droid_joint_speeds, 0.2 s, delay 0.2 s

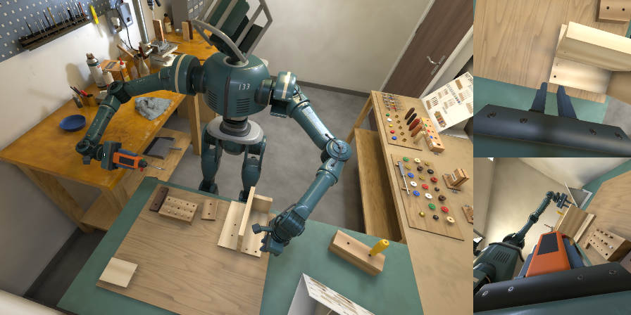R joints 35 70 -51 79 -13 85 -56, 419 -301 270, 1 100 -1, 63 -2 -77, 42. L joints 77 46 -90 71 -81 71 -67, 548 268 140, 1 -27 -96, -100 -1 0, 20. Torso joints 482. Base. Camera 907 216 978, -66 -14 -74, -26 96 5

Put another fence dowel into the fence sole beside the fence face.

[0.00, -0.01, 0.00, -0.02, 0.00, 0.01, 0.00, 0.71, 0.26, 0.22, 0.03, 0.58, 0.15, 0.13, 0.36, 0.82, 0.003, 0.000, 0.000, 0.00]
